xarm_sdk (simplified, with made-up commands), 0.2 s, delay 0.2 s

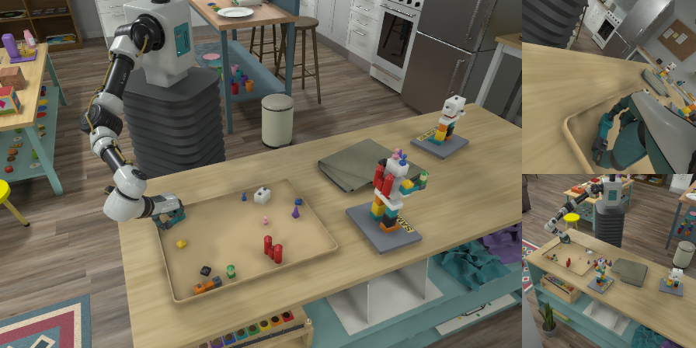R 352 -513 30, 5 21 -98, 21 95 22, 40, tips 15 10 125, 15 86 125, 6 44 63, -10 41 57, -22 41 52. Base. Camera 969 -1103 833, -36 70 -62, 89 45 -1
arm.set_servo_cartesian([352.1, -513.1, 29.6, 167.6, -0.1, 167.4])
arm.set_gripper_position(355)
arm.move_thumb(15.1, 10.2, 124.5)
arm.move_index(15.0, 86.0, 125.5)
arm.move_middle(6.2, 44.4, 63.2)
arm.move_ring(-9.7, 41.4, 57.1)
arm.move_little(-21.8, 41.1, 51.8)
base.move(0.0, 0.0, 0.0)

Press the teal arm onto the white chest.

arm.set_servo_cartesian([352.6, -512.8, 47.4, 167.7, -0.1, 167.4])
arm.set_gripper_position(221)
arm.move_thumb(15.9, 28.7, 122.6)
arm.move_index(16.7, 67.1, 123.5)
arm.move_middle(6.2, 44.9, 62.4)
arm.move_ring(-10.7, 42.6, 55.8)
arm.move_little(-21.9, 42.3, 50.6)
base.move(0.1, 0.0, 0.0)
